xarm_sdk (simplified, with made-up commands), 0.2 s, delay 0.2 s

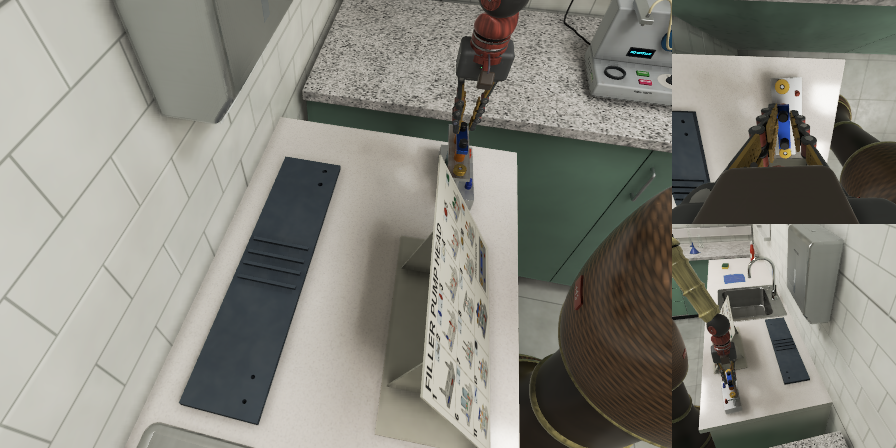R 469 -288 165, 1 -6 -100, -98 -18 0, 20. Base. Camera 480 478 779, 21 -56 -81, -94 -33 -1
arm.set_servo_cartesian([469.0, -288.2, 165.0, 179.9, -3.5, -79.8])
arm.set_gripper_position(129)
base.move(0.0, 0.0, 0.0)

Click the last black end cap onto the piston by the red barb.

arm.set_servo_cartesian([483.6, -291.7, 213.9, 180.0, -2.3, -79.8])
arm.set_gripper_position(386)
base.move(0.0, -0.1, 0.0)
